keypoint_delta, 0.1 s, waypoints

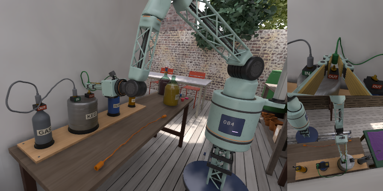R -311 204 860, -84 13 53, 53 0 85, 22. Base. Camera 1208, 2 27 96, 100 -7 0

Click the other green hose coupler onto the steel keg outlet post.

R500514500512500518488500482 B501500500
